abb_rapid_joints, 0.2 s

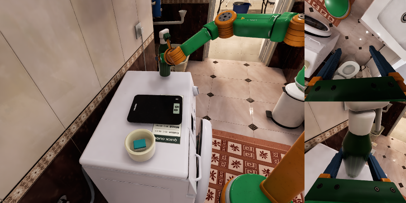R joints 82 74 -108 71 34 -86 -65, 290 -622 106, -19 -87 -45, -98 21 0, 59. L joints 153 41 -133 77 -49 105 -156, 347 251 299, 0 0 -100, 0 100 0, 80. Torso joints 801. Camera 652 84 513, -27 -70 -66, -90 43 -9
T_ROB_R: MoveAbsJ [82.4,73.7,-108.2,70.5,34.4,-85.7,-64.6], vmax, fine, tool0;
T_ROB_R: g_MoveTo 58.8;
T_ROB_L: MoveAbsJ [152.9,40.8,-133.2,76.6,-49.3,105.4,-156.5], vmax, fine, tool0;
T_ROB_L: g_MoveTo 80.0;
Set_torso [801.4];

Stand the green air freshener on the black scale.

T_ROB_R: MoveAbsJ [85.3,75.6,-106.9,73.0,33.3,-88.4,-67.5], vmax, fine, tool0;
T_ROB_R: g_MoveTo 48.8;
T_ROB_L: MoveAbsJ [152.9,40.9,-133.2,76.6,-49.3,105.4,-156.5], vmax, fine, tool0;
